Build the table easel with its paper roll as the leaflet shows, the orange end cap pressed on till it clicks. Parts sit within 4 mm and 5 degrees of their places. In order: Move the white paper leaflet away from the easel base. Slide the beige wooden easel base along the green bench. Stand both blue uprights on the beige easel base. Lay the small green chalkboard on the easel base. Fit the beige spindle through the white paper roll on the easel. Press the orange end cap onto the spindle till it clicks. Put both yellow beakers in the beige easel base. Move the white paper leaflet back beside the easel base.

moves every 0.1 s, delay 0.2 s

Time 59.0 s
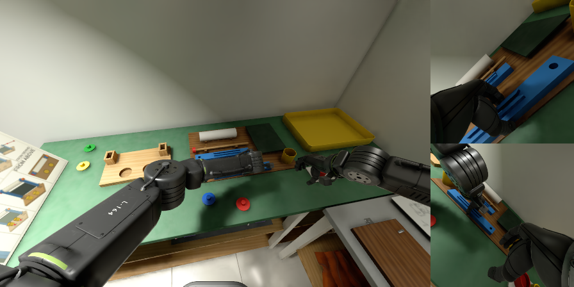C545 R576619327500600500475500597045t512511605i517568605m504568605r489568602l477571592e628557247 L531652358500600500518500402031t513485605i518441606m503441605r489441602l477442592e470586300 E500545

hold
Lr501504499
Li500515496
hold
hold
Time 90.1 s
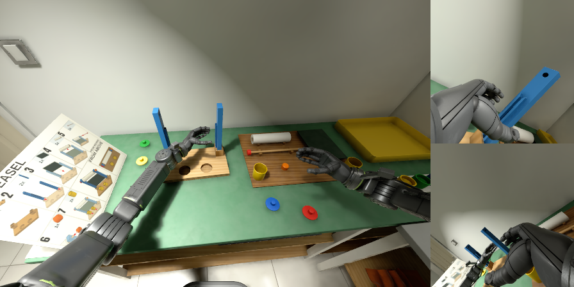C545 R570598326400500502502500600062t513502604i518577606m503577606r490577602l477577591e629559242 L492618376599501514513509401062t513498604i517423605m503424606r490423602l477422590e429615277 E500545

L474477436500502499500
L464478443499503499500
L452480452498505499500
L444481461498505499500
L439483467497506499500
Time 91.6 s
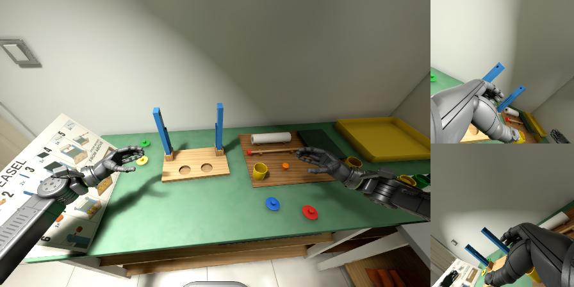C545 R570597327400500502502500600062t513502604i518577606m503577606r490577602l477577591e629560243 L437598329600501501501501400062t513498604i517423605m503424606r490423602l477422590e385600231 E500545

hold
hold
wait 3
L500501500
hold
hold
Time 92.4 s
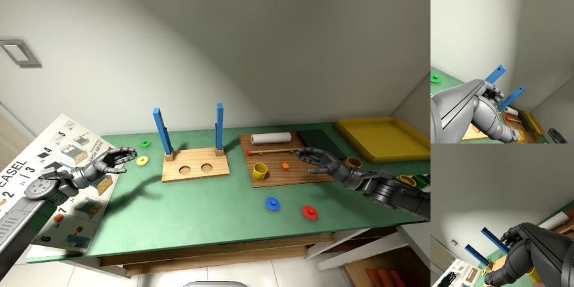C545 R570598327400500502502500600062t513502604i518577606m503577606r490577602l477577591e629560243 L434598328600500500500500400062t513498604i517423605m503424606r490423602l477422590e385600230 E500545

hold
hold
B500498501
B499491506
B498482512
B497472518
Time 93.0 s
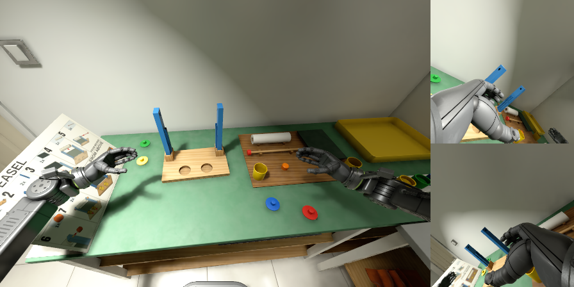C545 R570598327400501502502500600062t513502604i518577606m503577606r490577602l477577591e629560243 L434598328600500500500500400062t513498604i517423605m503424606r490423602l477422590e386600230 E500545

B497463523
B497455528
B496448533
B495442537
B495437540
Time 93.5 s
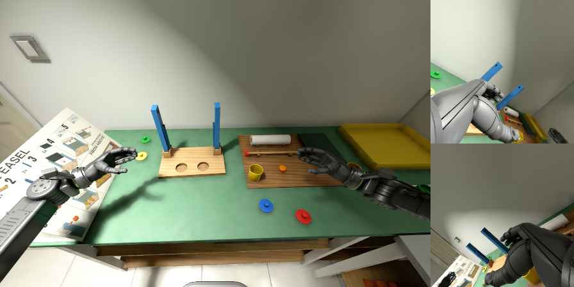C545 R570598327400501502502500600062t513502604i518577606m503577606r490577602l477577591e630560243 L434598328600500500500500400062t513498604i517423605m503424606r490423602l477422590e386600231 E500545

B496434542
B496432544
B496431545
B495431544
B495434542
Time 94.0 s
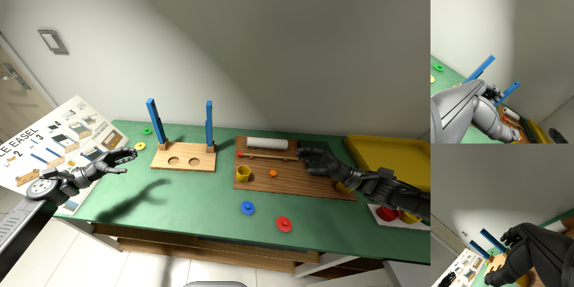C545 R570598327400500502502500600062t513502604i518577606m503577606r490577602l477577591e629560243 L434598328600500500500500400062t513498604i517423605m503424606r490423602l477422590e386600231 E500545

B496438540
B496443537
B496448533
B496456528
B497464523
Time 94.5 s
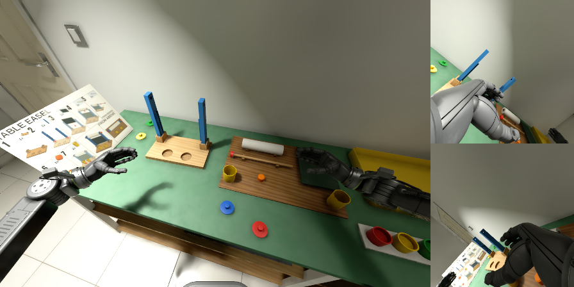C545 R570598327400500502502500600062t513502604i518577606m503577606r490577602l477577591e628560243 L433598328600500500500500400062t513498604i517423605m503424606r490423602l477422590e385600231 E500545

B498473517
B499482511
B499492505
hold
hold
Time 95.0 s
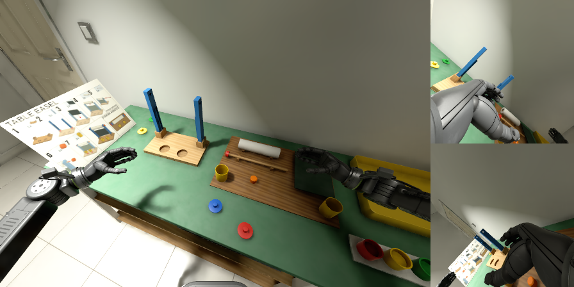C545 R569598327400500502502500600062t513502604i518577606m503577606r490577602l477577591e628560243 L433598328600500500500500400062t513498604i517423605m503424606r490423602l477422590e385600230 E500545

hold
hold
hold
R501500500
R504501506499503499500
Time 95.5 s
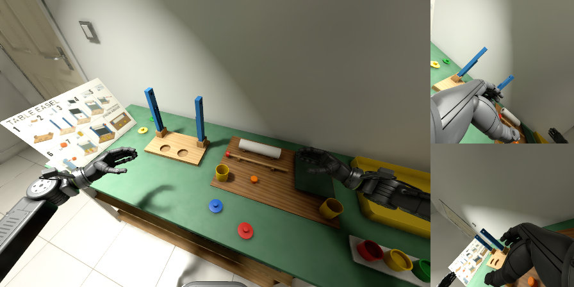C545 R570598327400501502502500600062t513502604i518577606m503577606r490577602l477577591e629560243 L434598328600500500500500400062t513498604i517423605m503424606r490423602l477422590e386600230 E500545

R513506518497509496500
R526512534495518493500
R543519549491527489500
R561526560486535486500
R580532565480542484500e498498518
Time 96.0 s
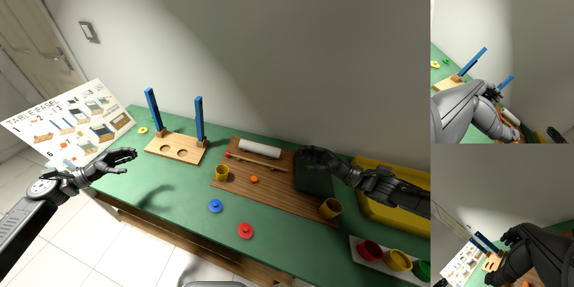C545 R573599332401504509510503600062t513502604i518577606m503577606r490577602l477577591e629560244 L434598328600500500500500400062t513498604i517423605m503424606r490423602l477422590e386600230 E500545

R595537561474546483500e496497522
R605540550467548484500
R607540533461547487500e493497525
R601536514456545492500
R586529495452539499500
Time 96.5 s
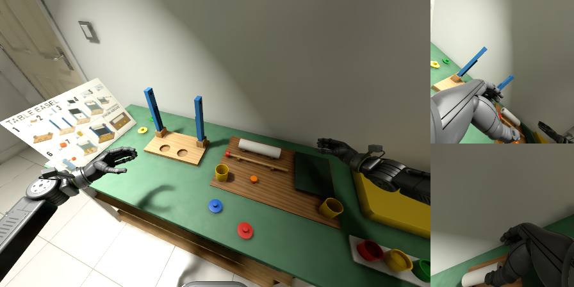C545 R605613357422532554561520577062t513502604i518577606m503577606r490577602l477577591e627559251 L434598328600500500500500400062t513498604i517423605m503424606r490423602l477422590e385600230 E500545

R565522480451533506500
R540511471453525513500
R516500468458518519500e490490526 Le500500502
R498489469464512524500e491489524
R486480473470507525500e490490520
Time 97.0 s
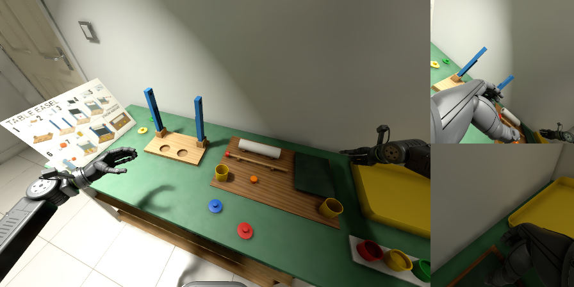C545 R638627357452569553586549515062t513502604i518577606m503577606r490577602l477577591e624558260 L434598328600500500500500400062t513498604i517423605m503424606r490423602l477422590e385600230 E500545

R481476478477503524500e492492518
R480475484483500521500e493494515
R484480489489499516500e494495512 Le500499501
R489486493493498510500
hold
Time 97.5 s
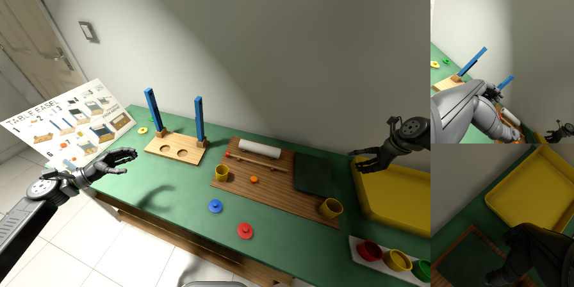C545 R635621346434569531567572481062t513502604i518577606m503577606r490577602l477577591e622555267 L434598328600500500500500400062t513498604i517423605m503424606r490423602l477422590e386600230 E500545

hold
hold
hold
R499510500t500503500i500499499m500498499r500497500l500497501
R497520500t500506500i500497499m500495499r500495500l500496501
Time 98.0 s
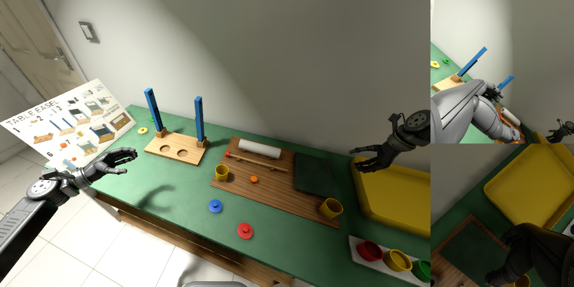C545 R632618345428564526561576478062t513502604i518577606m503577606r490577602l477577591e621554269 L434598328600500500500500400062t513498604i517423605m503424606r490423602l477422590e385600230 E500545

R496530500i500497500r500495500
R496534500t500502500m500499500r500496500
R496536500t500508500i499495500m500498500
R496536500t499501500i500498500l499503499
R496533500t500506500i500498500l499503499
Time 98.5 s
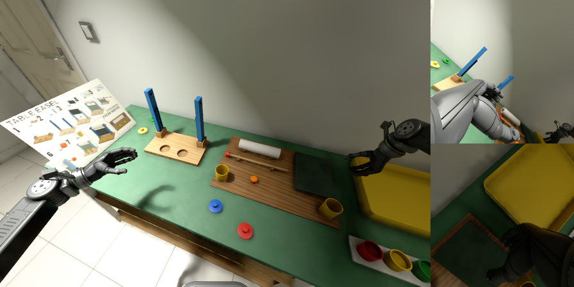C545 R631627345428564526560577478054t513507604i518574606m503573605r490572602l478570593e619557271 L434598328600500500500500400062t513498604i517423605m503424606r490423602l477422590e385600230 E500545

R497528500t500498500
R498519500t500498500
hold
hold
R499500499
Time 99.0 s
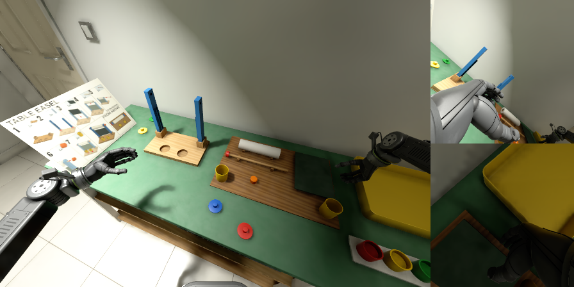C545 R630639345428564526560577478049t513509605i518571605m503571605r490571602l478570593e617563274 L434598328600500500500500400062t513498604i517423605m503424606r490423602l477422590e385600230 E500545

hold
hold
R498507499
R497516498500501500500
R496522498
R495523499501501500500
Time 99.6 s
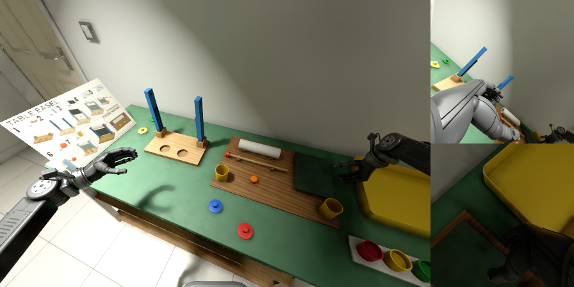C545 R629640346428564526561576478050t513508605i518571605m503571605r490571602l478570593e616564275 L434598328600500500500500400062t513498604i517423605m503424606r490423602l477422590e385600230 E500545

R492518501
R488512502e496502506
R487505503e498498505
R487501503
R487500504
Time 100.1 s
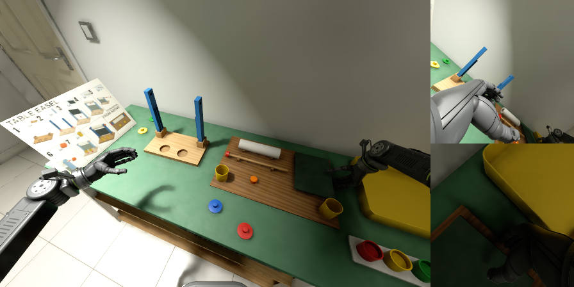C545 R626648346428564527560577478050t513508605i518571605m503571605r490571602l478570593e614568277 L434598328600500500500500400062t513498604i517423605m503424606r490423602l477422590e385600230 E500545

R488499503
Rm500500501
R493500501m500498501
Rm500496501
R495501501
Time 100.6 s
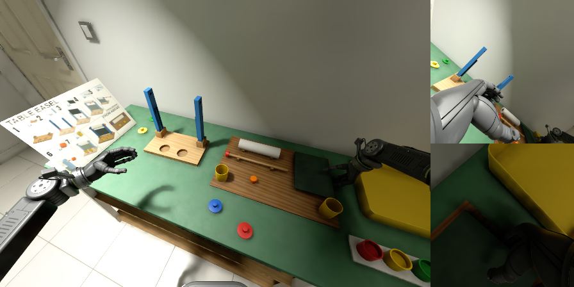C545 R623647348429565527561576478051t513508605i518571605m503574605r490571602l478570593e614566278 L434598328600500500500500400062t513498604i517423605m503424606r490423602l477422590e385600230 E500545

Rm500495501
Rm500494501
Rt500505500i500495500m500494500r500495500l499501499
Rl499500499
Rm500495500r499500500l499501499
Rt500504500i500495500m500495500r500503500l499502498
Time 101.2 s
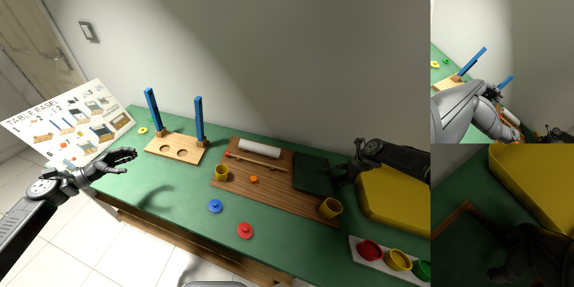C545 R622647348429565527561576478049t513509605i518570606m503571606r490571602l478570593e614566278 L434598328600500500500500400062t513498604i517423605m503424606r490423602l477422590e385600230 E500545

Rt500504500i500495500m500495500r500503500l499503498
Rt500504500i500500499m500495500l499503499
Rt500504500i500502500m500495500l500506499
Rt500504500m500495500
Rt500504500m500500499
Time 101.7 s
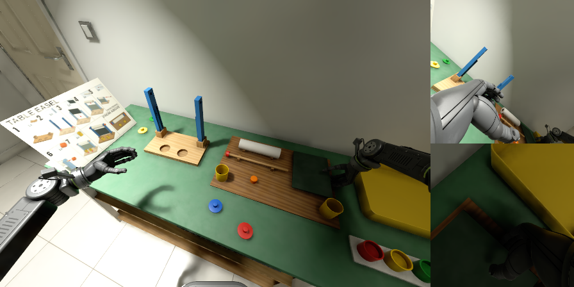C545 R622648348428564527560577478035t513515605i518564605m503563605r490571602l477571592e614566277 L434598328600500500500500400062t513498604i517423605m503424606r490423602l477422590e385600230 E500545

Rt500504500m500501500
Rt500504500m500502500
Rt500504500
Rt500504500
hold
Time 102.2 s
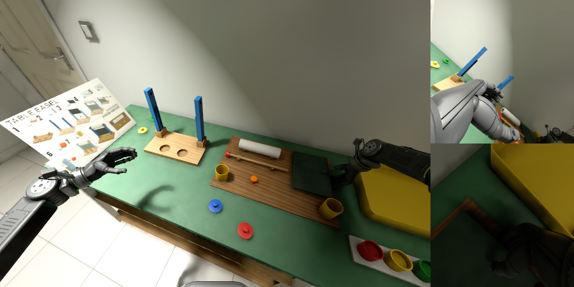C545 R622648348428564527560577478031t513521605i518566606m503562606r490571602l477575591e614566277 L434598328600500500500500400062t513498604i517423605m503424606r490423602l477422590e385600230 E500545

Rt500503500
hold
Rt499503500
Rt499503500
Rt500503500
Rt500503500
Rt500503500
Rt500503500
Rt500503500
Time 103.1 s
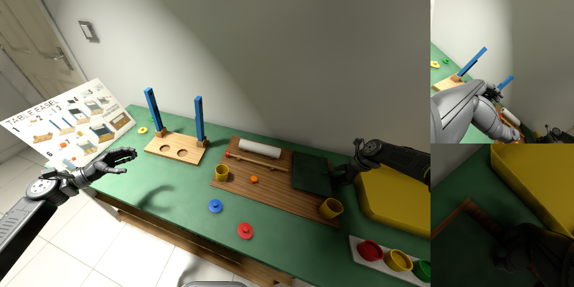C545 R622648348428564527560577478022t513529605i518566606m503562606r490571602l477575591e614566277 L434598328600500500500500400062t513498604i517423605m503424606r490423602l477422590e385600230 E500545

Rt500504500
hold
Rt500504500
Rt500501499i500498499m500499499l500499500
Rt501507497i500495499m500497499r500499500
Rt501513494i499491499m500495499r500498500l500499500
Rt502517492i499490499m500494499r500497500l500498500
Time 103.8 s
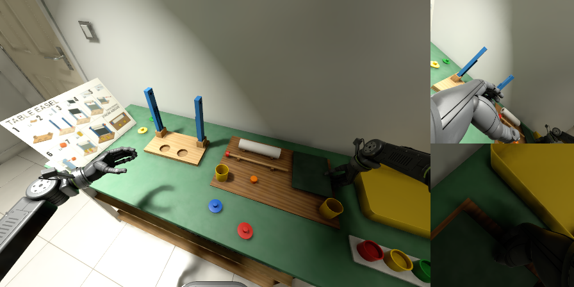C545 R622648348428564527560577478016t513535605i518566605m503562605r490571602l477575591e614566277 L434598328600500500500500400062t513498604i517423605m503424606r490423602l477422590e385600230 E500545

Rt501512494r500497500
Ri500493499m500494499r500497500
Rm500494498r500497500l499498500
Ri500493498r500497500
Rr500497500
Rr500497500l500498500
R501499499r500497500
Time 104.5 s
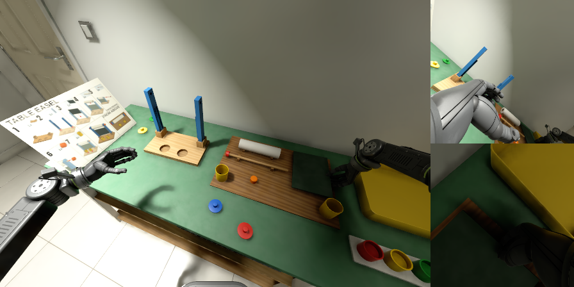C545 R622648348428564527560577478002t514544600i517559605m503559605r490565602l477571592e614566277 L434598328600500500500500400062t513498604i517423605m503424606r490423602l477422590e385600230 E500545

hold
R501499498r500497500l500498500
R501499498
R502499498
Rt501508497m501494498r500497499l500498500
R502500498
hold
R502499498
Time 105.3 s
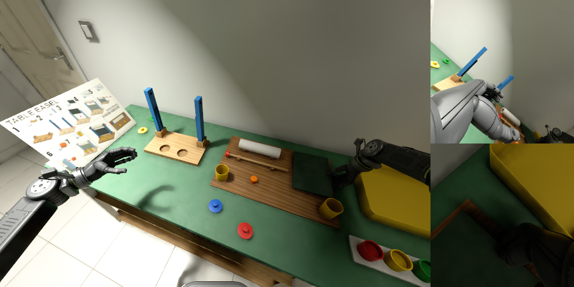C545 R623648347428564527560577478002t513544601i517559604m503559605r490561602l477567592e614567277 L434598328600500500500500400062t513498604i517423605m503424606r490423602l477422590e385600230 E500545

R502499498t501508496m500494498l500498500
R502499498
hold
R502499499
R501499499l500498500
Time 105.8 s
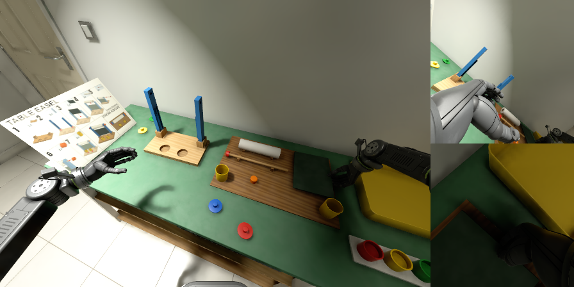C545 R623648347428564527560577478002t514544601i517559604m504559605r490561602l477565592e615567277 L434598328600500500500500400062t513498604i517423605m503424606r490423602l477422590e385600230 E500545

hold
hold
R500489499
R500478499
R500470499
R500465498
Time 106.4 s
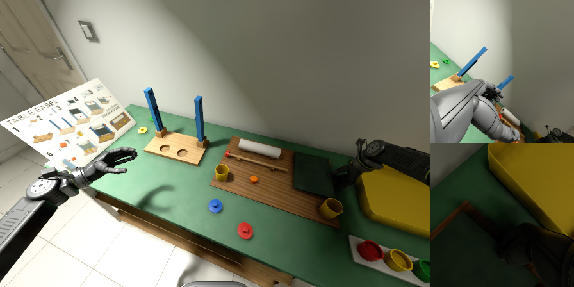C545 R624647347428564527560577478002t513544601i517559604m504559605r490561602l477563592e615567277 L434598328600500500500500400062t513498604i517423605m503424606r490423602l477422590e385600230 E500545

R500459498t501509496i500494499m500494498r500499500l500499500
R500452499
R499445499r500498500
R496441499501498500500t501510495l500499500e507475486
R486443498503492497500t501511495e508474485
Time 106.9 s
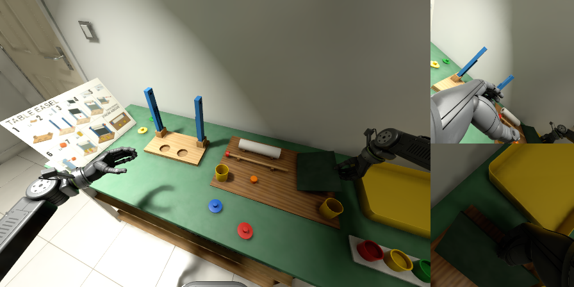C545 R624633347428564527560577478002t513543602i517558604m504558605r490559602l477562592e619559272 L434598328600500500500500400062t513498604i517423605m503424606r490423602l477422590e385600230 E500545

R475449497505485495500i500494499r500498500l500499500
R465460496507479492500t501512494l500499500
R459469495508476491500t501514493
R456475495509474490500r500499500l500499500
R455478495509473490500
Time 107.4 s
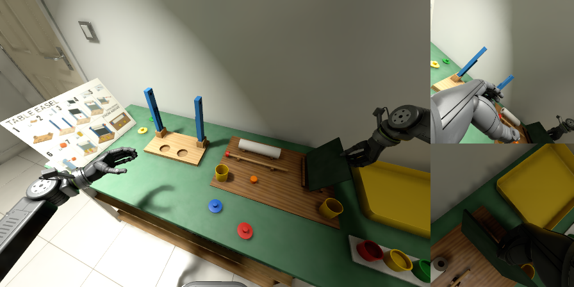C545 R618613346429567521566574489002t514543602i517558605m503557604r490557602l477561592e622550265 L434598328600500500500500400062t513498604i517423605m503424606r490423602l477422590e385600230 E500545

R454479495510472490500
R454479494510472490500
R453479494510473490500
R454479494509473490500
R454478495509473490500e497489504
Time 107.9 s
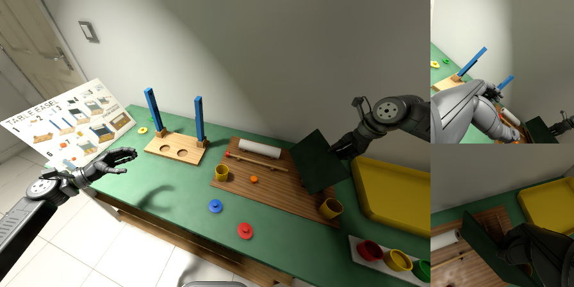C545 R600604344435576505574563524002t514543602i517558605m503557604r490556602l477560592e624547261 L434598328600500500500500400062t513498604i517423605m503424606r490423602l477422590e385600230 E500545

R454479495509473490500e495488508
R453479494510473490500e494487509
R453479494510473490500
R453479494510473490500t500512494i500492498m500495499r500499500l500499500
R454479494509473490500
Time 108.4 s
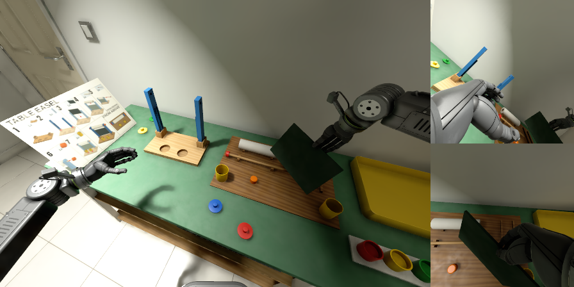C545 R582597342448585493567547558002t514543602i517559605m503557604r490556602l477560592e623544263 L434598328600500500500500400062t513498604i517423605m503424606r490423602l477422590e385600230 E500545

R454480493509473490500
R454480493509473490500
R453480493509472490500
R453479493509472490500e484481518
R453479493509473490500
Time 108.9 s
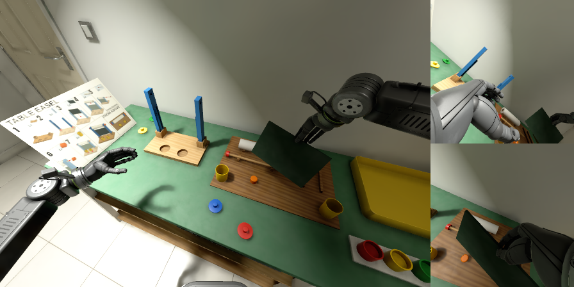C545 R564589340465593487545529584001t514543602i517558605m503557605r490556602l477559592e619539268 L434598328600500500500500400062t513498604i517423605m503424606r490423602l477422590e386600230 E500545

R454479493510473490500
R454480493510473490500
R454481492510473490500
R455481492509474490500
R457481492509475491500e478482516
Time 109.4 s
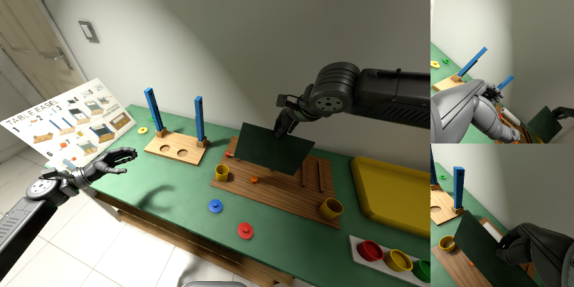C545 R546581338484598490513512598001t514544602i518558605m503557605r490556602l477559592e613532275 L434598328600500500500500400062t513498604i517423605m503424606r490423602l477422590e386600230 E500545

R464484493507478492500e480483513
R471487494506482494500
R482491496
hold
R498498499501498500500t499512494r500498500l500499500
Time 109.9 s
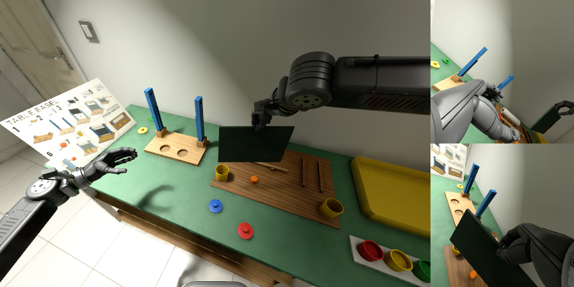C545 R530575336499600498481502598001t514544602i518558605m503557605r490556602l477559592e605525282 L434598328600500500500500400062t513498604i517423605m503424606r490423602l477422590e386600230 E500545

R500499499
hold
hold
hold
hold
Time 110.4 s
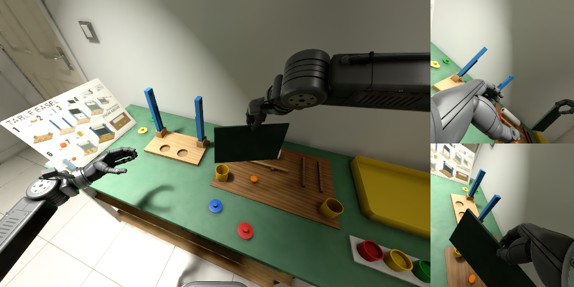C545 R528574336500600500476500597001t514544602i518558605m503557605r490555602l477559592e603524282 L434598328600500500500500400062t513498604i517423605m503424606r490423602l477422590e386600230 E500545

R502500498
hold
hold
R502499499
hold
hold
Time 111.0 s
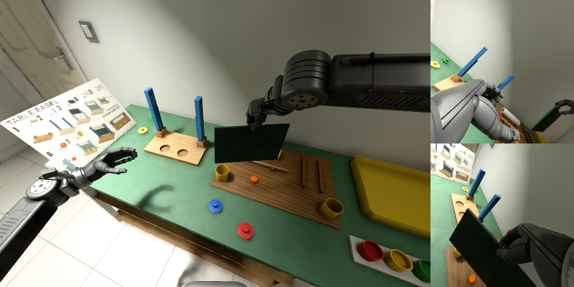C545 R528574336500600500476500597001t514544602i518558605m503557605r490555602l477559592e604525282 L434598328600500500500500400062t513498604i517423605m503424606r490423602l477422590e386600230 E500545

hold
Rt502512494i500491498r500498499l500499500
Rt503511494
hold
Rr500499500
Rt502511495r500499500
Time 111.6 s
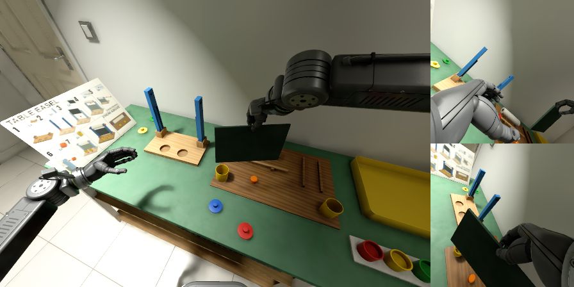C545 R528574336500600500476500597001t515544602i518559605m503556605r489554601l477558592e604525282 L434598328600500500500500400062t513498604i517423605m503424606r490423602l477422590e386600230 E500545

Rt501510495
hold
hold
hold
B501504502
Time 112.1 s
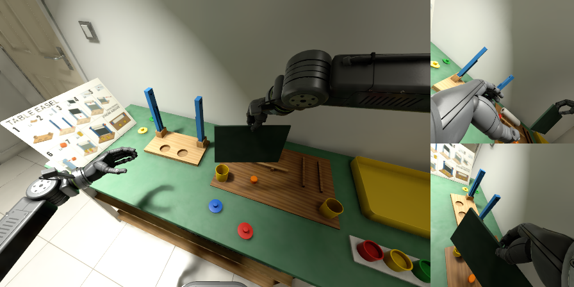C545 R528574336500600500476500597001t516544602i518559605m503556605r489553601l477558592e604525282 L434598328600500500500500400062t513498604i517423605m503424606r490423602l477422590e386600230 E500545

B505513510
B511527520
R495499500500500499500 B515540529
B518550535
B520555539
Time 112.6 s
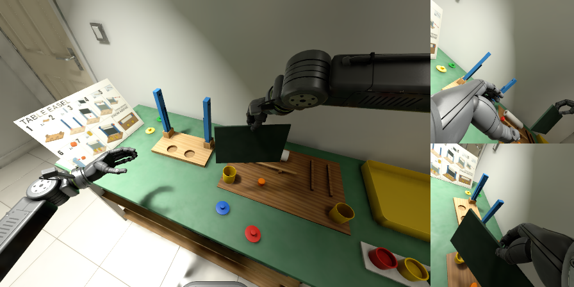C545 R528574336499600500476500597001t516544602i518559605m503556605r489553601l477558592e604525281 L433598328600501500500500400062t513498604i517423605m503424606r490423602l477422590e385600231 E500545

B520555539
B518551536
B515542530
B511530522
B506516511
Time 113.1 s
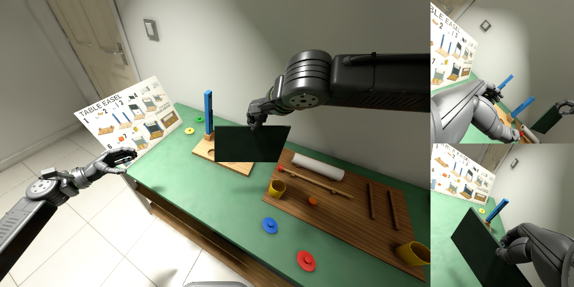C545 R529574335500600500476500597001t516544602i518559605m503556605r489553601l477558592e608524279 L434598327600500500500500400062t513498604i517423605m503424606r490423602l477422590e389600230 E500545

hold
R505499498
hold
hold
hold
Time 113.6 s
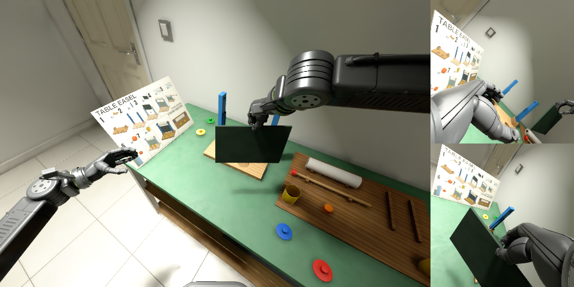C545 R529574336500600500476500597001t516544602i518559605m503556605r489553601l477558592e604525282 L434598327600500500500500400062t513498604i517423605m503424606r490423602l477422590e385600230 E500545

hold
hold
hold
R501497512501503500500
R500496527502505500500
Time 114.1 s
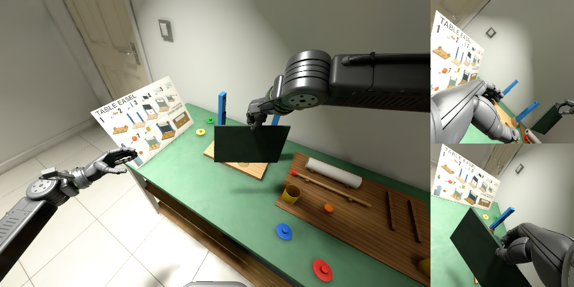C545 R528574336500600500476500597001t516544602i518559605m503556605r489553601l477558592e604524282 L434598328600500500500500400062t513498604i517423605m503424606r490423602l477422590e386600230 E500545

R499494543502508500500
R499493552503510500500
R499492558503511499500e470497522
R500492560504512499500e467497523
R500492560504512499500e465499523
